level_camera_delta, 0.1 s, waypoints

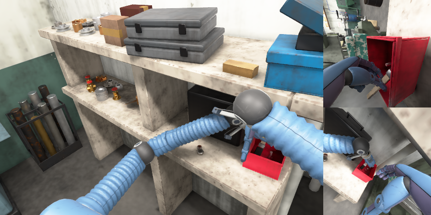R 244 521 513, 0 100 0, 71 0 70, 116, tips 15 -27 139, 23 111 142, 6 111 142, -11 111 137. L 402 721 758, 46 72 52, -67 -10 74, 15, tips 14 -27 144, 23 -58 142, 6 -56 142, -9 -36 57. Camera 816, -6 55 83, 99 10 0

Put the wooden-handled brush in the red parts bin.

R500500500500500500500 L500516500500500500486t502479499i498510496m500509496r500500500
